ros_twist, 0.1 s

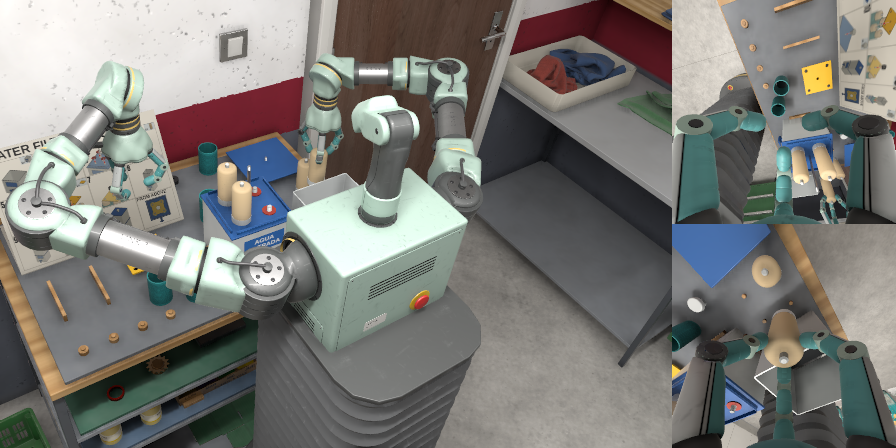R 523 -240 1017, 0 0 -100, -90 -43 0, 40, tips 0 -28 146, 25 14 146, -24 14 146. L 450 281 1158, 0 0 -100, 97 26 0, 43, tips 0 30 132, 26 -15 132, -26 -15 132. Base. Camera -574 601 2065, 56 -47 -68, -56 -82 11

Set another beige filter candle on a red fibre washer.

right_twist: {linear: {x: -0.013, y: 0.194, z: 0.115}, angular: {x: 0.01, y: -0.01, z: 1.42}}
right_gripper: {position: 0.026}
right_thumb: {thumb_x: 0.000, thumb_y: 0.000, thumb_z: 0.000}
right_index: {index_x: 0.000, index_y: 0.000, index_z: 0.000}
right_middle: {middle_x: 0.000, middle_y: 0.000, middle_z: 0.000}
left_twist: {linear: {x: 0.000, y: 0.000, z: 0.000}, angular: {x: 0.00, y: 0.00, z: 0.00}}
left_gripper: {position: 0.043}
left_thumb: {thumb_x: 0.000, thumb_y: 0.000, thumb_z: 0.000}
left_index: {index_x: 0.000, index_y: 0.000, index_z: 0.000}
left_middle: {middle_x: 0.000, middle_y: 0.000, middle_z: 0.000}
cmd_vel: {linear: {x: 0.000, y: 0.000}, angular: {z: 0.00}}
